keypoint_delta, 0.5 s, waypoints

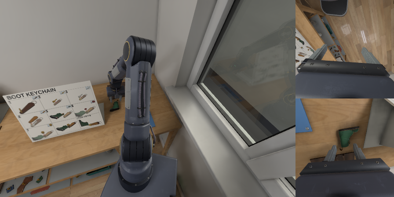R -228 639 509, -20 98 0, -92 -19 -33, 52. L -457 248 -193, 0 100 0, -22 0 -98, 110. Base. Head -77 51. Camera 700, 0 77 63, 100 0 0

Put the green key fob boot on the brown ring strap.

R491540499499499501498499503 L500500500501500500501500500 B500500500 E500500
